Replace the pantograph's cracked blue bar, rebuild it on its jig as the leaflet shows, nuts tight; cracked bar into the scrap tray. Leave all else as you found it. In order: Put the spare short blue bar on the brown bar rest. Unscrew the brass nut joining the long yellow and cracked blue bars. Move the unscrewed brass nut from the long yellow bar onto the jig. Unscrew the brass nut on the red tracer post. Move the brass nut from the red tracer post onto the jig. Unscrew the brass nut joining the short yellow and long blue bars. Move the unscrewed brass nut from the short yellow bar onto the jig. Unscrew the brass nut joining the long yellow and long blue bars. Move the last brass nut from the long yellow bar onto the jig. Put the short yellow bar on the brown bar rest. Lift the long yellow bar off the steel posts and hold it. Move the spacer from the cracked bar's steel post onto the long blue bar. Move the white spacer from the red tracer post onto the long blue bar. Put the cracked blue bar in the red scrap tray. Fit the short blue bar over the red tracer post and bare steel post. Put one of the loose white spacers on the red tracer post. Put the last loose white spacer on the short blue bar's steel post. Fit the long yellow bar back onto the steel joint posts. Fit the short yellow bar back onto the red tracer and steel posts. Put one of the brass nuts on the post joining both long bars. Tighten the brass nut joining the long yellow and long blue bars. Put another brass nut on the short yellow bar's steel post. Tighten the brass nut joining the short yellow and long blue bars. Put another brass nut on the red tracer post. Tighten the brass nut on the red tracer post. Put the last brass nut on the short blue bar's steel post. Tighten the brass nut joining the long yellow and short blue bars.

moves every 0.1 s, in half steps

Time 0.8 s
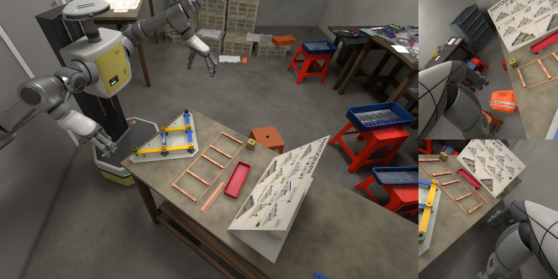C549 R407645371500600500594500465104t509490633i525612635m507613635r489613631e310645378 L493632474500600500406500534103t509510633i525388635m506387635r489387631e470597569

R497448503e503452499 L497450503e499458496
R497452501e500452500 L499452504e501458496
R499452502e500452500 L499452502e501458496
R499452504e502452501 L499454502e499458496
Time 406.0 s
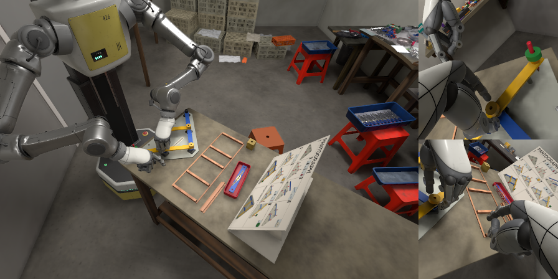C549 R444678366500600500599500517000t527586601i531619631m506544570r489541563e331634356 L454690405499600500514500599019t515474634i516424635m507453580r489456571e493638511

L497498501498466499500e479530499
L499498502498464499500
L499498504500466500500
L499500504501466498500
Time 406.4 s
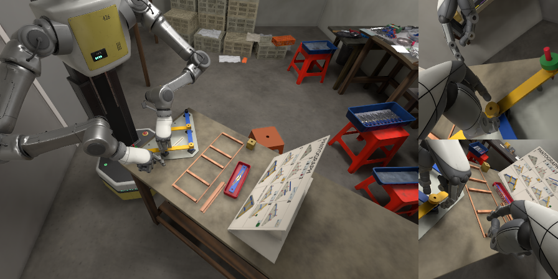C549 R444678366500600500599500517000t527586601i531619631m506544570r489541563e331634356 L453690405499600500488500599019t515474634i516424635m507453580r489456571e488645511

L499500502501464498500
L499500502500466500500
L499498502500468500500
L499498502501470498500
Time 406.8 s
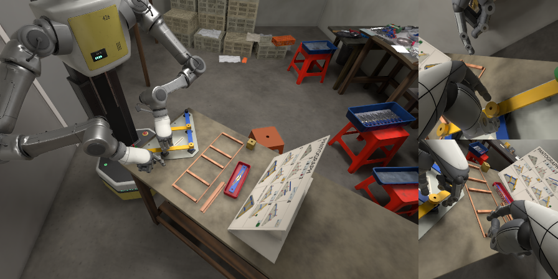C549 R444678366500600500599500517000t527586601i531619631m506544570r489541563e331634356 L453690405499600500463500593019t515474634i516424635m507453580r489456571e482651509

L499498502501478498500
L499500502501486498500
hold
hold
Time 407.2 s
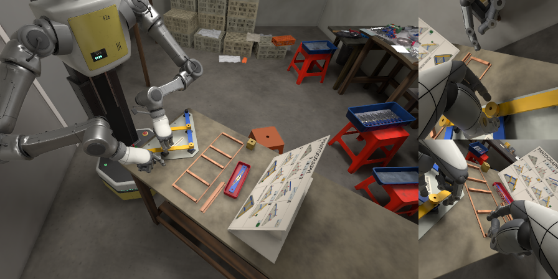C549 R444678366500600500599500517000t527586601i531619631m506544570r489541563e331634356 L453690405500600500453500588019t515474634i516424635m507453580r489456571e479653507

Lt500501500
Lt501497500i500504500
Li500505500
Li500505500
Lt500497501i500505500
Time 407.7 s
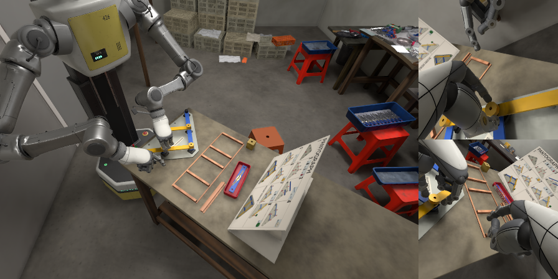C549 R444678366500600500599500517000t527586601i531619631m506544570r489541563e331634356 L453690405500600500453500588014t515471634i517429635m507453580r489456571e479653507

L499498504i500505500
Lt500497500i500505500
Lt501495500i500503500
L499498502t501497500i500501500
Lt500493498i501508497m500500499r500500499
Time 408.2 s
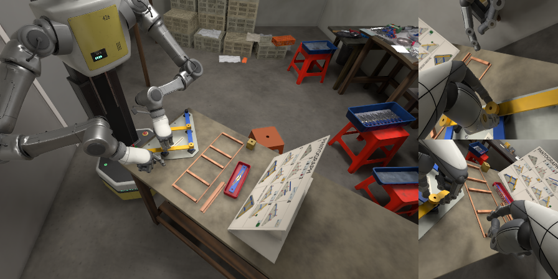C549 R444678366500600500599500517000t527586601i531619631m506544570r489541563e331634356 L453690405500600500453500588010t515469635i516432636m507453580r489456571e479653507

Lt501487496i502515495m500500496r500500497
Lt501482494i503519493
Lt501483495i503518494m500500496r500500497
Lt501483495m500500497r500500497
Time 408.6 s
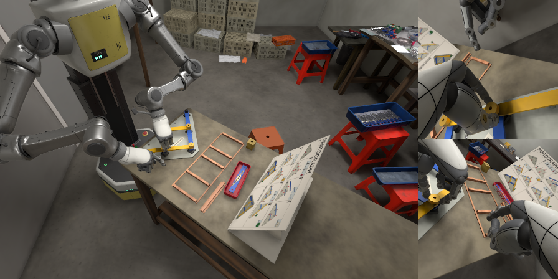C549 R444678366500600500599500517000t527586601i531619631m506544570r489541563e331634356 L453690405500600500453500588008t516468634i517434635m507453576r489456568e479653507

Lt501483495m500500497r500500497
Lt501483495m500500497r500500497
Lt501483495m500500497r500499497
Lt501483495m500500497r500499497
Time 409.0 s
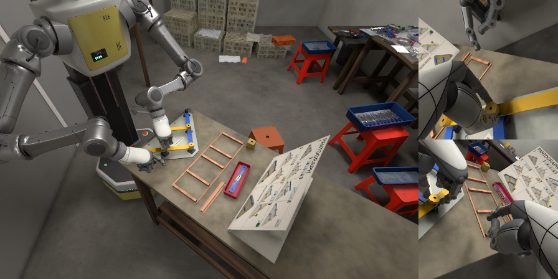C549 R444678366500600500599500517000t527586601i531619631m506544570r489541563e331634356 L453690405500600500453500588008t516468634i517434635m507452573r489456564e479653507

L499498502500512500500t501483495m500500497r500499497
L499498502500530500500t501483495m500500497e530476512
L499498504500542500500t501482495m500499497r500499498
L499498504499546502500t501483495
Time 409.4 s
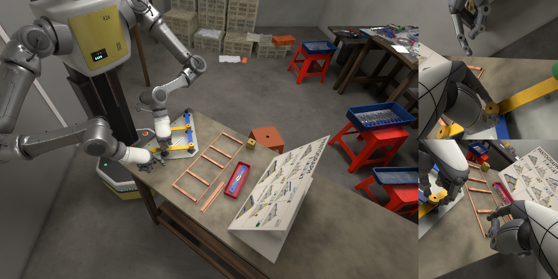C549 R444678366500600500599500517000t527586601i531619631m506544570r489541563e331634356 L453690405500600500474500597008t516468634i517434635m507452568r489455561e484649508

L499498504499548502500t501483495r500498499
L499496502499548502500t501483495
L499498504499548502500t501483495
L499498504499548502500t501483495e537446498
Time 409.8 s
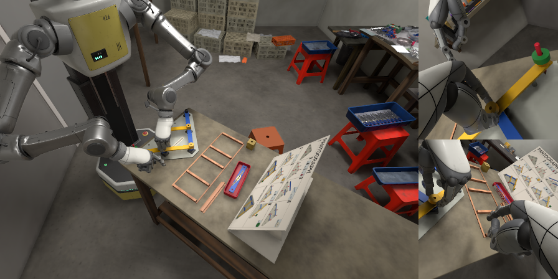C549 R444678366500600500599500517000t527586601i531619631m506544570r489541563e331634356 L453690405500600500509500600009t516467634i517433635m507451568r489453560e491641511

L499498504500546500500t501484495
L501498504500546500500t501483495
L501496503499534502500t501484495
L501496503499516502500t501484495
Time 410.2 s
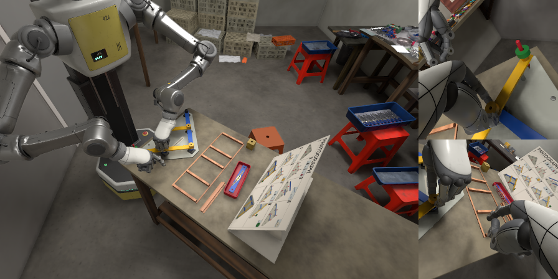C549 R444678366500600500599500517000t527586601i531619631m506544570r489541563e331634356 L453690405500600500536500593009t516467634i517433636m507451568r489453560e497630509

Lt501483495
Lt501484495
Lt501485495i503517494
Lt500493498i501508498
L499498504t500500501i500499500
Lt500501500
hold
L499498502t500501500i500500499
Lt500502500i500499500
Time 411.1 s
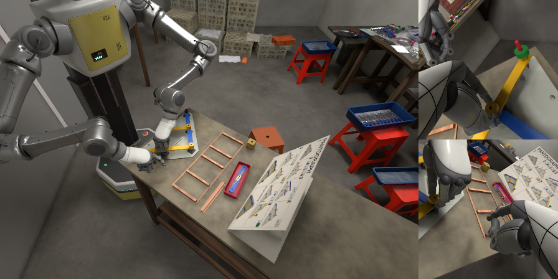C549 R444678366500600500599500517000t527586601i531619631m506544570r489541563e331634356 L453690405500600500537500593012t515469634i516431635m507451568r489453560e497630509

Lt499505500i500495500m500500501r500501501
Lt499508500i500491500m500502504r500502505
Lt498510500i500490500m500503505r500503507
Lt498510500i500489500m500502508r500503507
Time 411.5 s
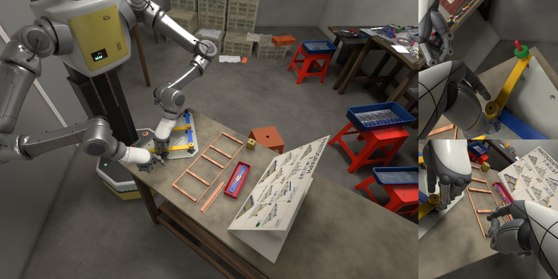C549 R444678366500600500599500517000t527586601i531619631m506544570r489541563e331634356 L453690405500600500537500593024t514478634i516421636m507454572r489456566e497630509

Lt498511500i500490500m499500507r500501506
Lt498511500i500489500m499499506
Lt499509500i500491500
Li500494500m500499502r500500501
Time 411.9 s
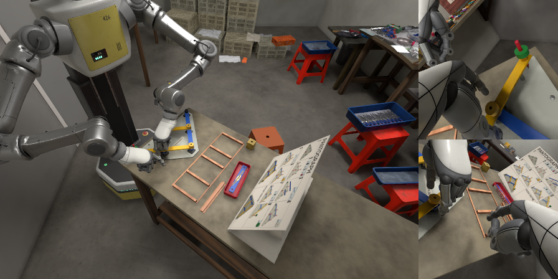C549 R444678366500600500599500517000t527586601i531619631m506544570r489541563e331634356 L453690405500600500537500593043t512491635i516408636m506453579r489456570e498630509

hold
Lr500500501
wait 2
L499488502
L499474504
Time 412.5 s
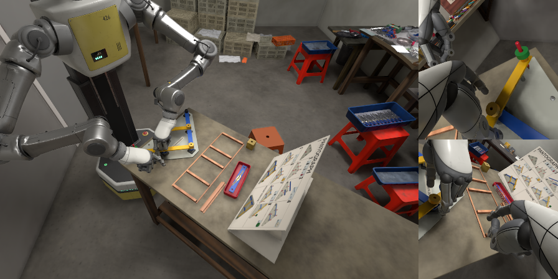C549 R444678366500600500599500517000t527586601i531619631m506544570r489541563e331634356 L453688405500600500537500593046t512492634i516407636m507453580r489456571e498629508

L505452510
L515430518500496500500
L536436537500490500500
L559462562500486500500
